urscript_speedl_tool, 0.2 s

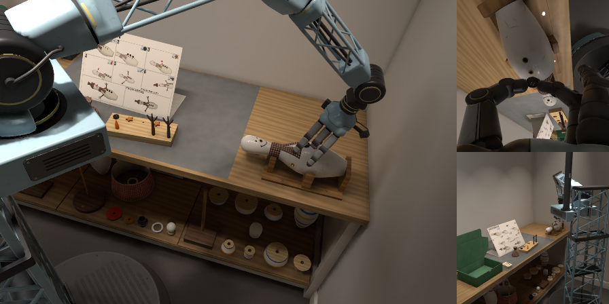R 380 778 844, -20 97 17, -63 0 -78, 16, tips 0 -21 158, 30 94 177, 0 18 160, -30 94 177. Base. Camera 961, 7 71 70, 100 -10 0

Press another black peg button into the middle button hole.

speedl(in_tool([-0.005, 0.000, 0.002, 0.00, 0.00, 0.00]), a=5)
rq_move(253)
set_thumb([0.000, 0.000, 0.000])
set_index([0.000, 0.000, 0.000])
set_middle([0.000, 0.000, 0.000])
set_ring([0.000, 0.000, 0.000])
set_base([0.000, 0.000, 0.00])
